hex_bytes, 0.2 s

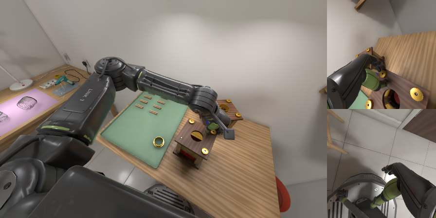R 267 979 -258, -37 77 52, 52 64 -57, 96, tips 15 -12 123, 21 106 124, 4 106 125, -13 107 122, -28 104 102. L 212 408 240, -1 100 -1, -95 -1 -33, 32, tips 15 -23 124, 24 -70 125, 6 -70 125, -10 -40 66, -21 -39 60. Base. Head 19 48. Camera 1424, 0 74 67, 100 0 0

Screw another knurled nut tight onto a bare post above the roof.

8008008008008008000008008008008008008008008008008008008008008008008087F37FE80280D3A0AB3800800800800800800800800800800800800800800800800800800800800
